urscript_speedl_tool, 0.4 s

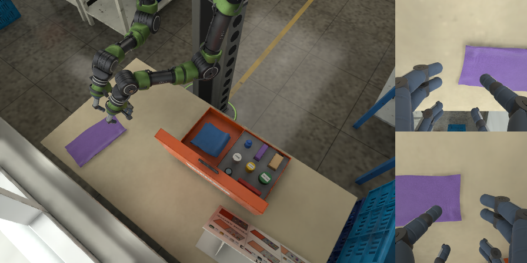R -393 1051 681, 5 100 -3, 72 -1 70, 54, tips 0 -36 145, 12 35 146, -12 35 146. L -332 1050 617, -10 98 14, -72 3 -69, 53, tips 0 36 145, 12 -34 147, -12 -35 147. Base. Camera 1964, 1 89 46, 100 -1 0

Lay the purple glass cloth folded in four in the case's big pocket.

speedl(in_tool([0.002, -0.173, 0.035, -0.02, 0.00, 0.02]), a=5) # right
rq_move(145) # right
set_thumb([0.000, 0.000, 0.000]) # right
set_index([0.000, 0.000, 0.000]) # right
set_middle([0.000, 0.000, 0.000]) # right
speedl(in_tool([0.006, 0.176, 0.032, 0.03, -0.02, 0.00]), a=5) # left
rq_move(147) # left
set_thumb([0.000, 0.000, 0.000]) # left
set_index([0.000, 0.000, 0.000]) # left
set_middle([0.000, 0.000, 0.000]) # left
set_base([0.000, 0.000, 0.000])
